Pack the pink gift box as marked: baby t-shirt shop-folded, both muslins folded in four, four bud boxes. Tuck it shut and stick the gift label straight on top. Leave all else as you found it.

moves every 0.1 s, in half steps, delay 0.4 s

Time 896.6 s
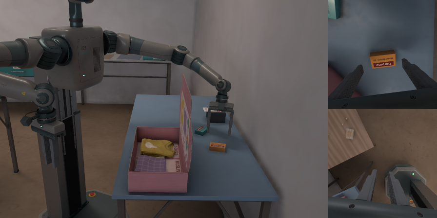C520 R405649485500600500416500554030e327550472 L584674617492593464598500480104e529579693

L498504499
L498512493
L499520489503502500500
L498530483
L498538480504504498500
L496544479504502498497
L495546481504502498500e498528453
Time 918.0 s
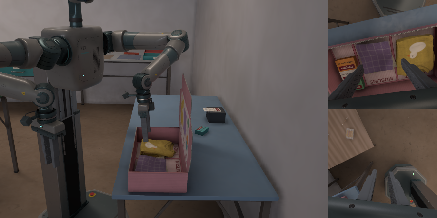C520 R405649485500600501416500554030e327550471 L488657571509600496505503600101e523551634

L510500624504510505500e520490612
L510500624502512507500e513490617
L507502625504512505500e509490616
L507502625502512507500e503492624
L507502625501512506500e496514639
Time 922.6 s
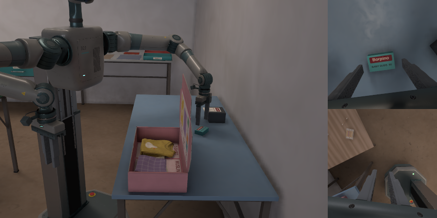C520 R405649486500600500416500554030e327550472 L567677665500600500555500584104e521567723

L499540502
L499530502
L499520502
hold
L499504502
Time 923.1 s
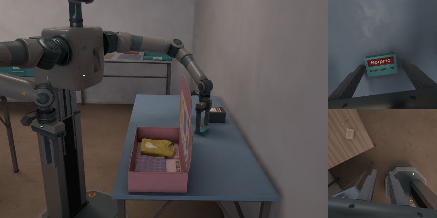C520 R405649486500600500416500554030e327550472 L567687664500600500555500583101e522572719

hold
hold
hold
L499498502500500500497
L499498502500500500496
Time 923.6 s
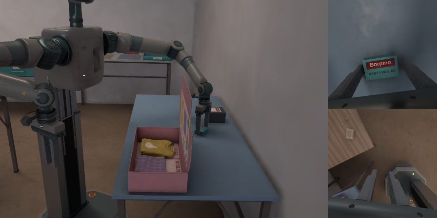C520 R405649486500600500416500554030e327550472 L567691664500600500555500583101e522575718

L499498502500500500497
hold
L499498502500500500497
hold
L497498500500500500497
hold
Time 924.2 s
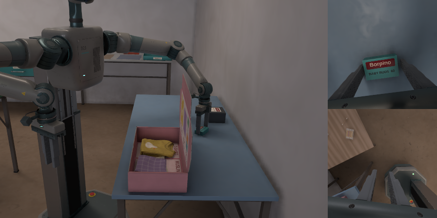C520 R405649486500600500416500554030e327550472 L567691664500600500555500583095e522575718

L497498500500500500497
hold
L499498502500500500497
hold
hold
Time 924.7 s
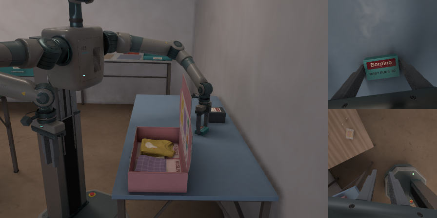C520 R405649486500600500416500554030e327550472 L567691664500600500555500583086e522575718

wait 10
L499500502500500500497
hold
hold
hold
hold
L499490502
L500476503e500484503
L501450506e500466510
L497428510500502500500
L484412523500506500500
L466406537500510500500
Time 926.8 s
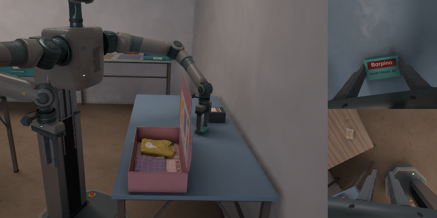C520 R405649486500600500416500554030e327550472 L567690664500600500555500583084e522575718

L446410550500512500500
L430418552500512500500
L412432545499516502500
Re504506498 L399446536499520502500e450472575
L388458527499522502500
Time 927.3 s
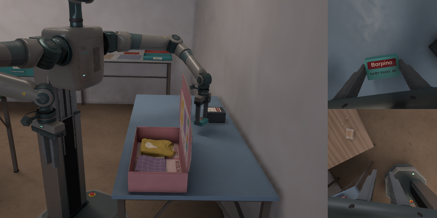C520 R405649485500600501416500554030e327550472 L565675668500600500558500581084e520567725

L383468521502524501500
L380474518502524501500
L378478517502524501500
L379484515499526502500
L385488512500530503500
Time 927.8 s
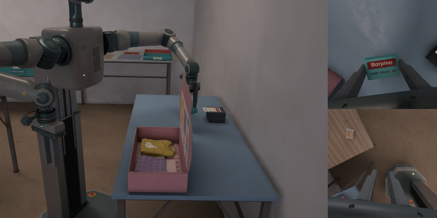C520 R405648486500600500416500554030e327550471 L546663676501600500568500573084e509560742

L394492496500534503500e484502518
L406496478503538502500e511498493
L415498449503538502500e539496462
L421500429503538502500e563498435
L427498411503536502500e581498408
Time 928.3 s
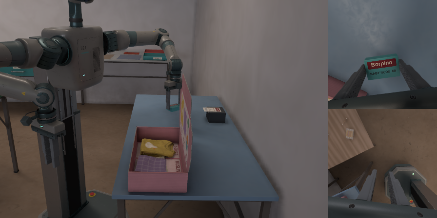C520 R405648486500600500416500554030e327550471 L522659678501600500581500559084e499560754

L434498403503534502500e590500390
L442498405500532503500e582502384
L455498412500526503500
L467498431499520502500
L478498453500514500500
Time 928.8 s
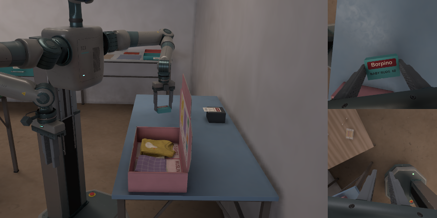C520 R405649486500600500416500554030e327550471 L505659666500600502594499535084e506560746

L488500476
hold
L497500500499500502500
L499498502
hold
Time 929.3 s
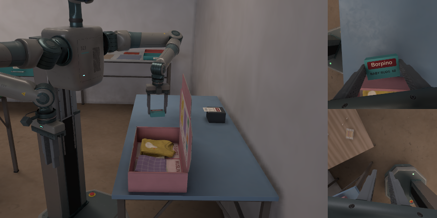C520 R405649485500600500416500554030e327550471 L497659651500600504598500520084e520560725

hold
Le503484490
Le508468481
Le512446471
Le513434460
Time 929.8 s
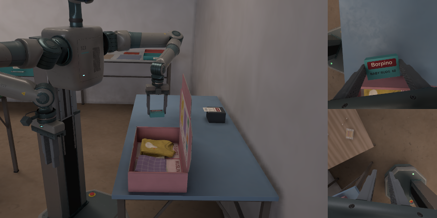C520 R405649486500600500416500554030e327550472 L497659650499600503598500519084e521561723

Le513430454
Le512426449
Le510426447
Le508432443
Le506448456
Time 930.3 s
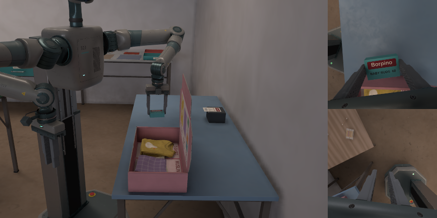C520 R405649485500600500416500554030e327550471 L497659650499600503598501519084e522554720

hold
hold
hold
hold
L498500496500504500500e502510494
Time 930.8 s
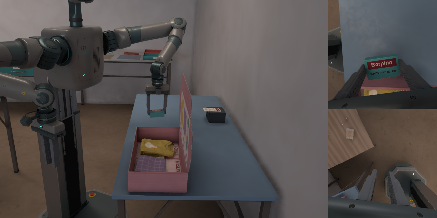C520 R405649485500600500416500554030e327550471 L497659650499600503598500519084e524540709

L495500486500508500500e506516489
L489500469500516500500e512526474
L487498452498524499500e517532462
L482498435497530500500e520544452
L480498424497536500500e520556442
L479498416497538500500e521562440
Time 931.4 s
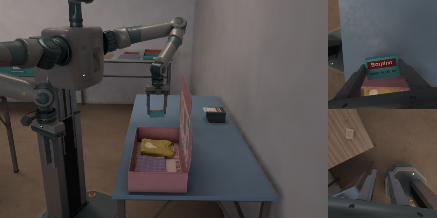C520 R405649486500600500416500554030e327550471 L497659649499600503598501517084e525539708

L479500413497540500500e519552426
L480498411497540500500e516532414
L480498411497542500500e512512400
L480498411497540500500e509502401
L480498411497540500500e504496400
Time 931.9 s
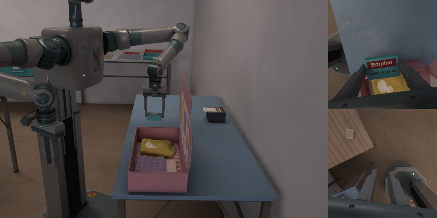C520 R405649485500600500416500554030e327550471 L494659636499600503600501496084e529548698

L483500411497540500500e500496402
L483500411497540500500e496498404
L484498409496542499500e494496409
L484498409496540499500e490500411
L487498409496540499500e488496415
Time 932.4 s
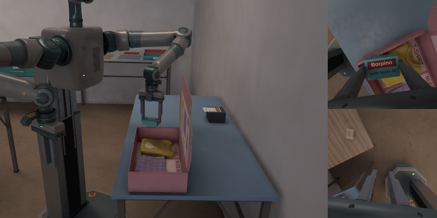C520 R405649485500600500416500554030e327550472 L490659617500600502595501468084e531552678

L487498409496540499500
L490498409494540498500
L491498407494540498500
L494500407494540498500
L495500405495540496500
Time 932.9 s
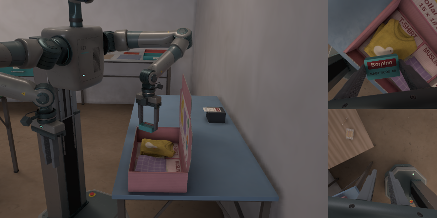C520 R405649485500600500416500554030e327550471 L487659598500600500581500442084e530551659

L497500406495540496500
L496500404495540496500e472506425
L496500404494540498500e471508430
L495502402494540498500e470510431
L493502401492540497500
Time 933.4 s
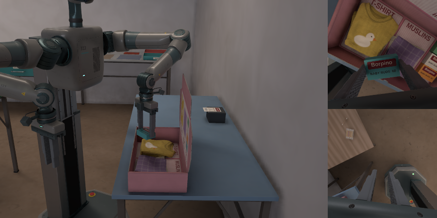C520 R405649485500600500416500554030e327550472 L486659578501600497561497421084e526552643

L492502400492540497500
L488506397492540497500
L487512396492540497500
L486518401491536498500
L487522409491532498500e461538442
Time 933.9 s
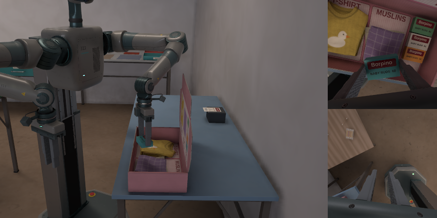C520 R405649485500600500416500554030e327550471 L485660557501600494536494407084e520553628

L490520429491524498500
L491514453493518499500
L496506476
hold
L498498499498500499500
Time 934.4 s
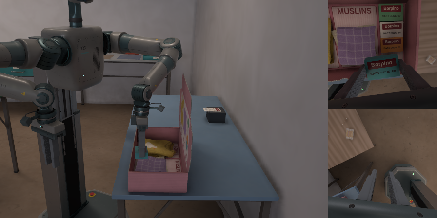C520 R405649485500600500416500554030e327550471 L483663536500599489509489401084e513560615

L499498502
hold
hold
L498502503
L496506502
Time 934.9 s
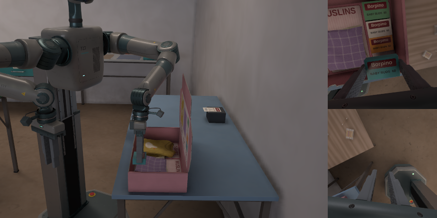C520 R405649485500600500416500554030e327550471 L482665530500599486501486401084e510563612

L493516502
L492526501
L490536500
L491542498
L491544498
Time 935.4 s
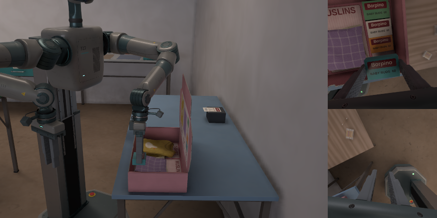C520 R405649485500600501416500554030e327550471 L482666529500599486502486401084e510563611

L494546495e484534485
L495546494e482534484
L499546492
L499546492
L499544492e483552492
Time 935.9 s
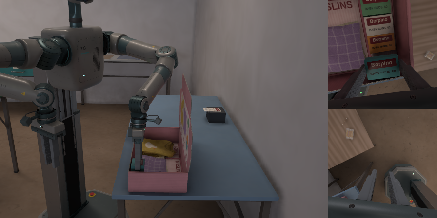C520 R405649485500600501416500554030e327550471 L480674529500599487502487401084e509569610

L499542494e485556496
L500538497e487554500
L498528499e490540503
L500518500
hold
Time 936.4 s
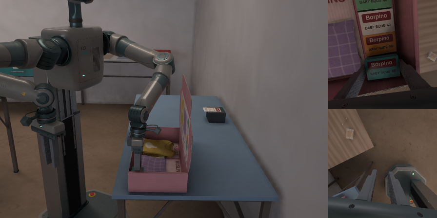C520 R405649485500600500416500554030e327550471 L480684527500599487502487401084e505577607

hold
L500502503
hold
hold
L499498502
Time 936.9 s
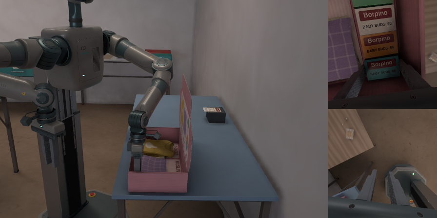C520 R405649485500600500416500554030e327550471 L480689526500599487502487401084e504584608

hold
hold
hold
L500498503500500500507
hold
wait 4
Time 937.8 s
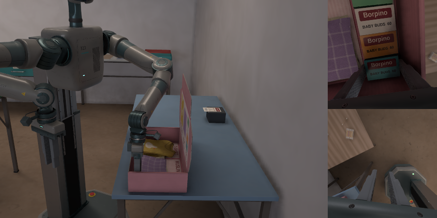C520 R405649485500600501416500554030e327550471 L480689526500599487502487401084e504584608

L498492503
L499486504
L499472507
L500458510
L499442512
L496434515
L498428516
L499428517500500500503e519448512
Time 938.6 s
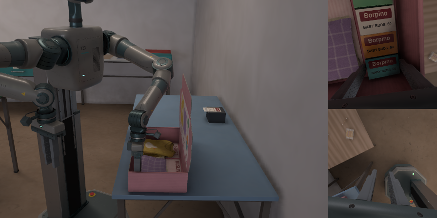C520 R405649485500600501416500554030e327550471 L480687526500599487502487401091e505583608

L504426521503500500500e515446509
L507430523507500501500e511446506
L512436524510500500500e508456506
L514444521510500500500e506466505
L514458518e505476504
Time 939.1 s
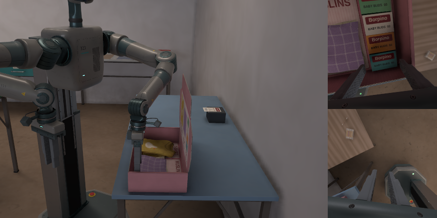C520 R405649485500600501416500554030e327550471 L480674528500599486502486401094e509574611

L510470513506500499500
L505482509
hold
hold
hold
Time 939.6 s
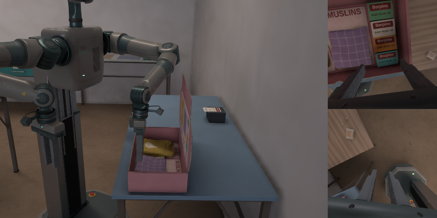C520 R405649485500600501416500554030e327550471 L482662533500600492502492400094e511565613

L497502500
L494508498499500502500
L489518494496500502500
L487528490494500501500
L485540486490500500500
L484548485490500500500
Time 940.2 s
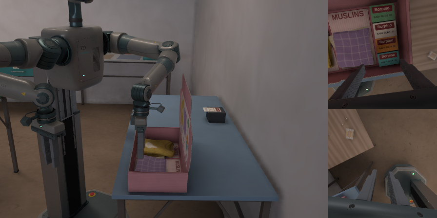C520 R405649485500600501416500554030e327550471 L483660533500600493502493400094e511563613

L488554486491500498500
L493556487
L497558490496500499500e484542488
L497558490e483540487
L499558492
